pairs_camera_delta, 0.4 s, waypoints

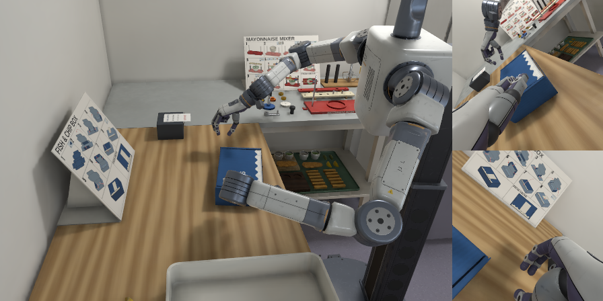R -9 -72 1476, -21 85 48, -97 -13 -20, 28, tips 15 25 124, 24 68 125, 6 68 125, -10 40 66, -22 39 59. L 48 166 1112, 0 74 67, -7 67 -74, 30, tips 55 -104 74, 26 -143 97, 4 -154 102, -18 -145 97, -40 -123 85. Base. Camera 797, 1 -86 -51

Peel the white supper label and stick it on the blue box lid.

R: position x=-69 y=-58 z=+110 rotation rx=-3.1 ry=-14.9 rz=+26.2 grip=+1 thumb thumb_x=-1 thumb_y=+0 thumb_z=+0 index index_x=+0 index_y=+0 index_z=+0 middle middle_x=+0 middle_y=+0 middle_z=+0 ring ring_x=+0 ring_y=+0 ring_z=+0 little little_x=+0 little_y=+0 little_z=+0 | L: position x=-10 y=-12 z=+6 rotation rx=-0.7 ry=-0.4 rz=-0.4 thumb thumb_x=+1 thumb_y=+0 thumb_z=+1 middle middle_x=+0 middle_y=+0 middle_z=+0 ring ring_x=+0 ring_y=+1 ring_z=+1 little little_x=+0 little_y=+0 little_z=+0 | base forward=+0 left=+0 turn_left=+0.0
